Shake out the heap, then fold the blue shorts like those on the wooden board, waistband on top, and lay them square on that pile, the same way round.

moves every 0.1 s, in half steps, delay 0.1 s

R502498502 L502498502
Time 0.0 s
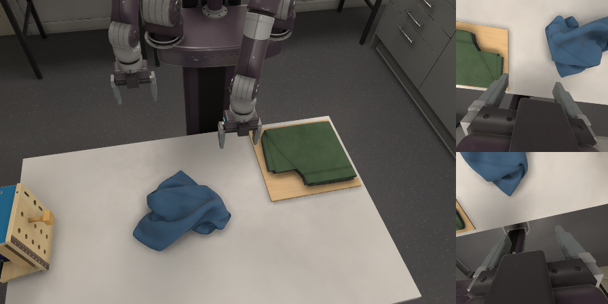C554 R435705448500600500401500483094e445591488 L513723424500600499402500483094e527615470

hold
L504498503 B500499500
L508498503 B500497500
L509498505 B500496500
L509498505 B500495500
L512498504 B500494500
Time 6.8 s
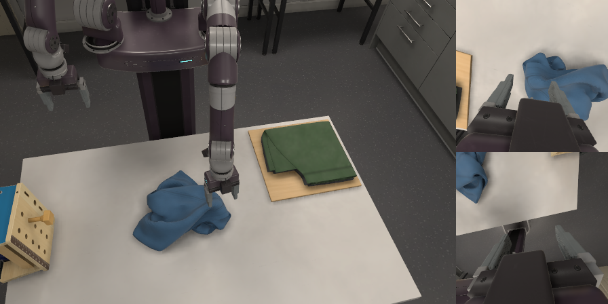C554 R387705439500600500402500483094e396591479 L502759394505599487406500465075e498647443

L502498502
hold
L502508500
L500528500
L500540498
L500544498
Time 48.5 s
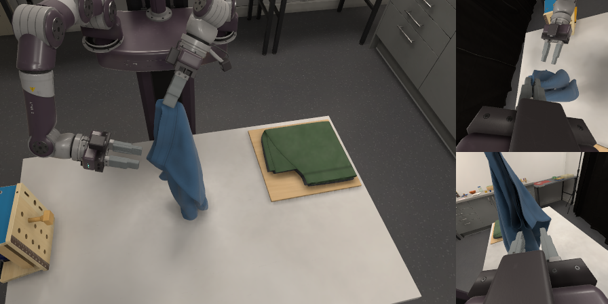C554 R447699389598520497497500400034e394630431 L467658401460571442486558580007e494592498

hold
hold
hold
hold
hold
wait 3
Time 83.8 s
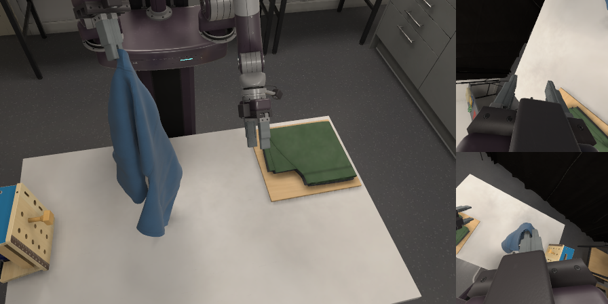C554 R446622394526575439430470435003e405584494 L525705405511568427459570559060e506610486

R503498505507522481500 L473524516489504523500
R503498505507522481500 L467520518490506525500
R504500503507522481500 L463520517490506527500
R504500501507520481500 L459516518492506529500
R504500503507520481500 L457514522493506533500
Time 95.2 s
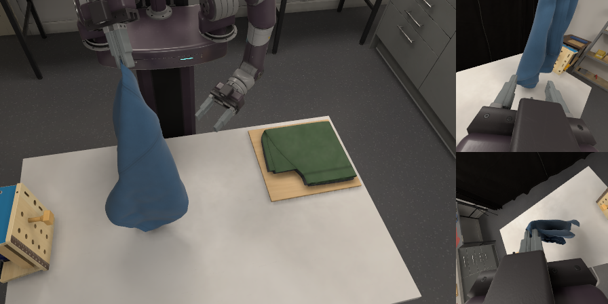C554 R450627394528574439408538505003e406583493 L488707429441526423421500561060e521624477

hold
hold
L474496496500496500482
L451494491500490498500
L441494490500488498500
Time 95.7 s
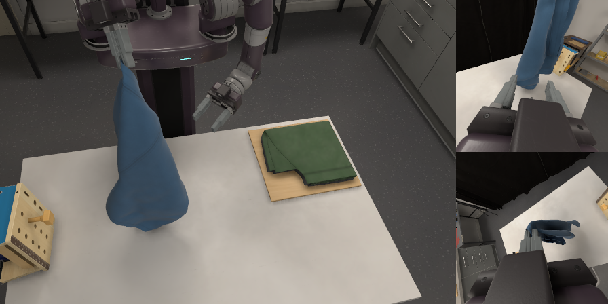C554 R451627394527574439408538505003e406583493 L482706427445526421418500557042e515623475

L443494490500486498500
L445496490502486498500
L447496491502486500500
L451496489500488500500
L453496489500488498500
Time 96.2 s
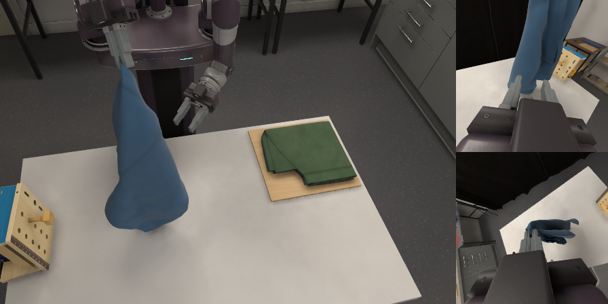C554 R450627394528574439408538505003e406583493 L467706423455527415411500546042e495622473

L455496490500486498500
L455496490500486498500
L455496488500486500500
L456496486500486500500
L458498486500484498500
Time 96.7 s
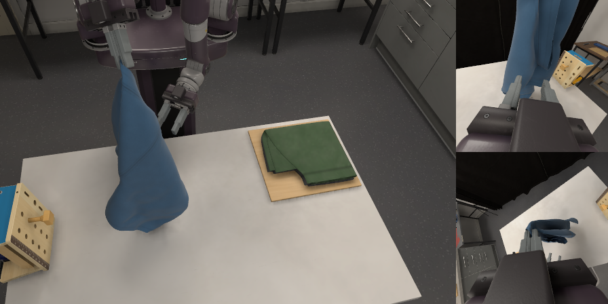C554 R450627394528574439408538505003e406583493 L456705419466528410407500536042e478621476

L460498482500484498500
L462498481502484500500
L466498481502484500500
L472498482500484500500
L480498483500484498500
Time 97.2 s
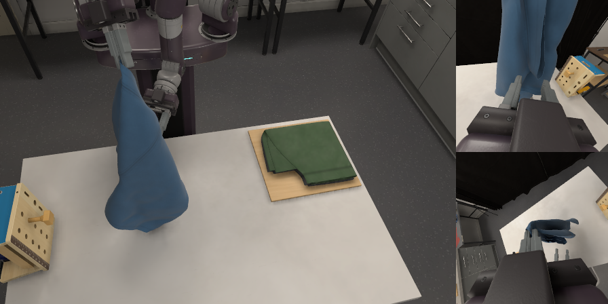C554 R450627394528574439408538505003e406583493 L446705413481529406402500519042e465622479

L489498490
hold
hold
hold
L502498502
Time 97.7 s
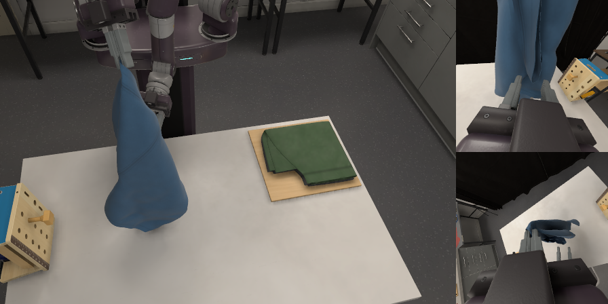C554 R450627394528574439408538505003e406583493 L445705412484529406401501517042e463622479

hold
hold
hold
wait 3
L496498497500500502503
L491500491
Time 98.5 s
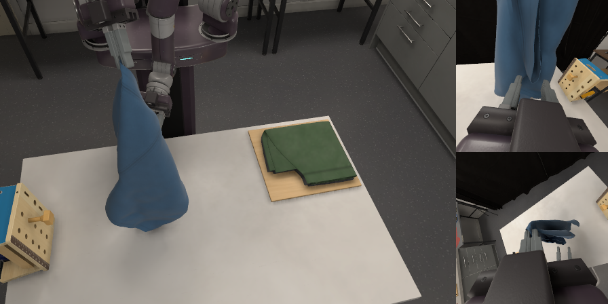C554 R450627394528574439408538505003e406583493 L444705411484529406401500517045e463622479

L492502487
L494502487
L494502483
L495504479
L497506475
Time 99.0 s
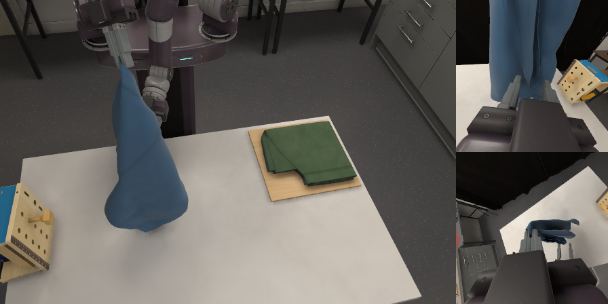C554 R450627394528574439408538505003e406583493 L442706406484529406401500517045e463624476

L500506474
L500502484
hold
L501498504
hold
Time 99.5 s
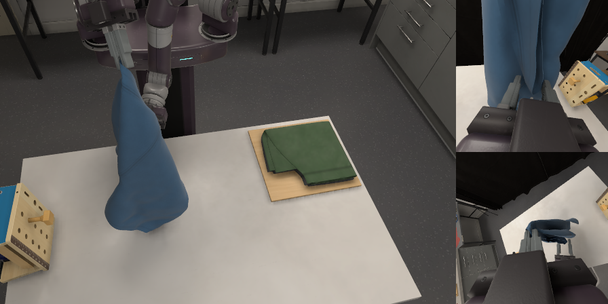C554 R450627394528574439408538505003e406583493 L442707403484529406401500517045e463625474

hold
hold
hold
hold
hold
hold
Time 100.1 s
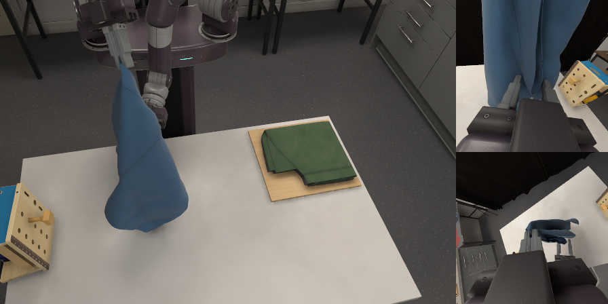C554 R450627394528574439408538505003e406583493 L442707403484529406401500517045e463625474

hold
hold
hold
hold
hold
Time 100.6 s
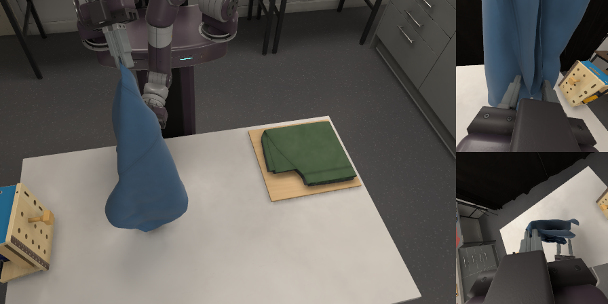C554 R450627394528574439408538505003e406583493 L442707403484529406401500517045e463625474

hold
L502498502500500500477
hold
hold
L502498502
L502498502500500500490
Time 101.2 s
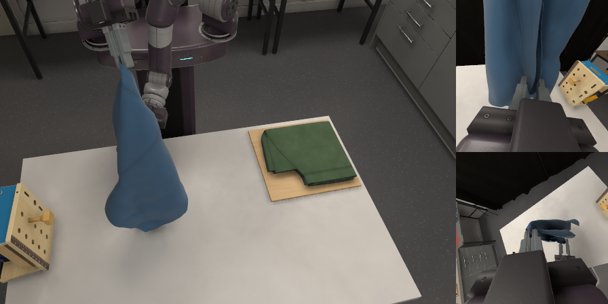C554 R450627394528574439408538505003e406583493 L443707403484529406401500517022e463625474

L502498502500500500490
L504498503500500500494
L504498503500500500494
hold
hold
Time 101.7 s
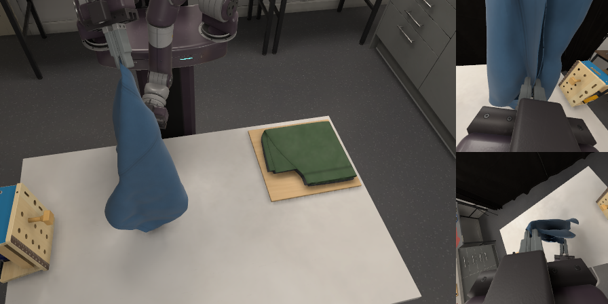C554 R450627394528574439408538505003e406583493 L443707402484529406401500517008e464625474

hold
hold
hold
R497498504497496504500 L507498505501500496500
R495502503495492509500 L515500506499502490500
R494502503492488511500 L519500507500502488500
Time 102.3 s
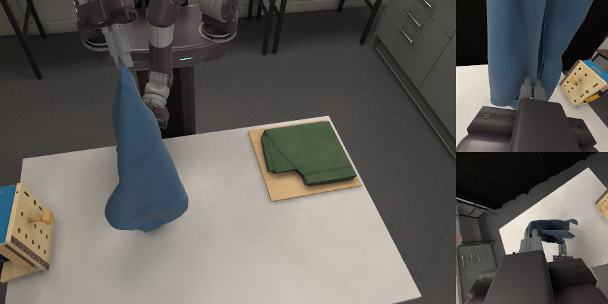C554 R449628394527574439406535500003e406583493 L445708403485530406402505518008e464625474

R492502503492488513500 L519500507500502486500
R490504503492488513500 L521500507500504486500
R490504503494486513500 L523500505500504486500
R490504503492486515500 L527498506500502486500
R488504500492486515500 L527498508500502484500
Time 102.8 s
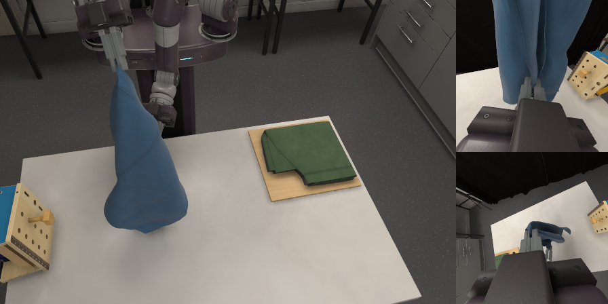C554 R447629393526574437404523488003e405583494 L450708404486532406403516520008e467623473

R486504502492486517500 L529496508501504482500
R484504502492484517500 L531494506501504482500
R484504502492484517500 L533494507500504484500
R484504502490484517500 L533492507499504482500
R482506501489484519500 L535488509499504482500
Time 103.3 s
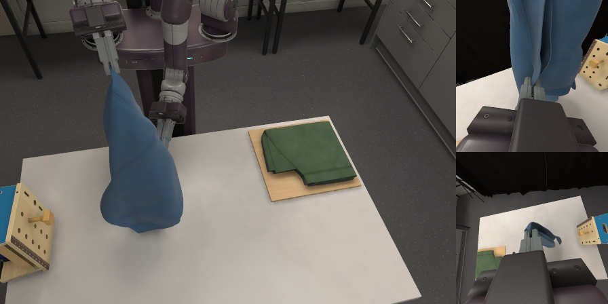C554 R442632393524572435405505471003e404583496 L460707405488535407409534524008e472620473

R480504501489482519500 L537484509501504482500
R478504501491482519500 L539482508501504480500
R478504501491482519500 L540480506499504480500
R476506501489482519500 L542476506499502480500
R475508503489482519500 L541470508499504480500
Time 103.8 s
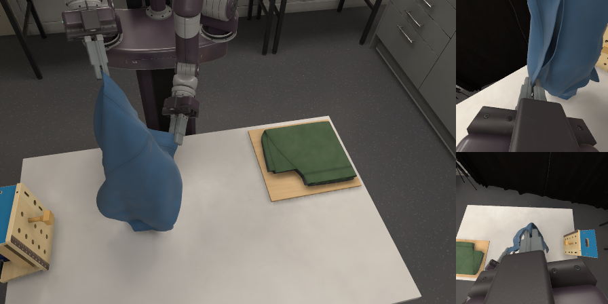C554 R435634392523570433412485455003e403583497 L470702407491537407418550528008e480615475

R475506503489482521500 L541466508501504480500
R477504503489482521500 L542464506501504480500
R475506503489482519500 L542458506499504480500
R478506501491482519500 L542456506499504480500
R477506503491482521500 L540452504501504478500
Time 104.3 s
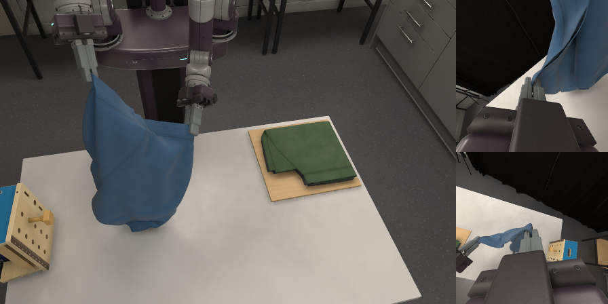C554 R429636391522568431426466443003e402584499 L482691408494538408431565531007e488605482

R479506503491482523500 L538450503501504478500
R481506503491484523500e499502504 L536446505501502480500e519460537
R483506504491484523500 L536444503499502480500e517460535
R483506504491484521500e499500504 L534444503499504480500e515462534
R485506504493484521500e499504504 L530446502499504480500e511464536
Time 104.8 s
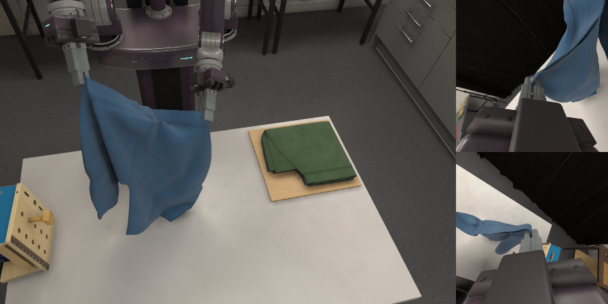C554 R424639392519567428445447436003e402584500 L491677409498539408446577534007e493594493

R489504505493484521500e499506504 L528446502501504480500e509468540
R491504505493484521500e499504504 L526446500501504480500e507470539
R491504505491484521500 L524446501499504480500
R493506505491484521500 L522450501499504480500
R495506505493484521500 L520452501501504482500
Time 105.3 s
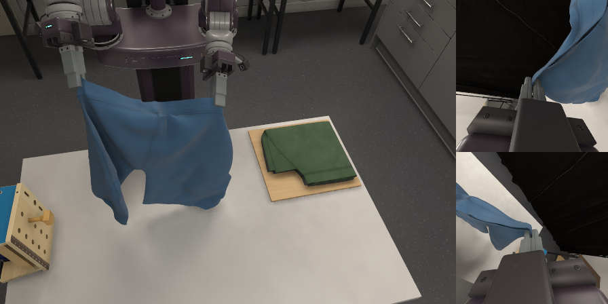C554 R422640392517566426465434433003e402585502 L497665409502539408462585536007e495587504

R497506506493484519500 L518454501501502482500
R499506504493486519500 L516456500499502482500
R499504504493486519500 L516458500499504482500
R499504504494486517500 L514464500500504484500
R499504504494486517500 L512466500500502484500
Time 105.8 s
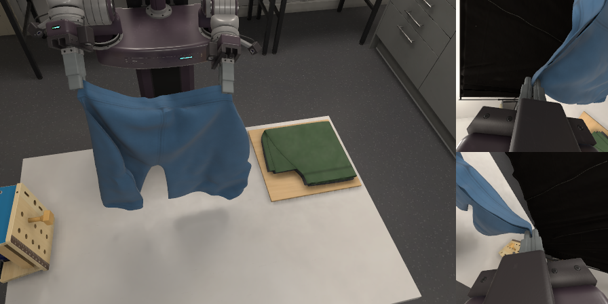C554 R422643393516564425489426434003e402585502 L502653408505539408479590537007e495585512

R501504504494488515500 L512468502500502484500
R501504504494488515500 L510470501500504486500
R501504504494488515500 L510472501500504486500
R503504505494490513500 L510474501500502486500
R503502505494490513500e500502502 L508478501500502488500e499492506
